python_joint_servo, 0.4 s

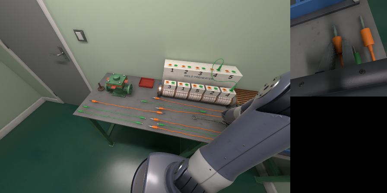R joints 35 30 110 -68 35 -67, 346 -342 866, -1 -64 -76, -100 1 0, 16. Torso joints 429. Base. Head 12 48. Camera 17 170 1453, 65 14 -74, 21 -98 0
arm.servo_j([0.605, 0.527, 1.921, -1.195, 0.610, -1.175])
arm.gripper.move(0.016)
torso.move(0.429)
base.move(0.000, 0.000, 0.000)
head.move(0.209, 0.838)

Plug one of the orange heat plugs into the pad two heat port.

arm.servo_j([0.607, 0.468, 1.900, -1.084, 0.643, -1.306])
arm.gripper.move(0.000)
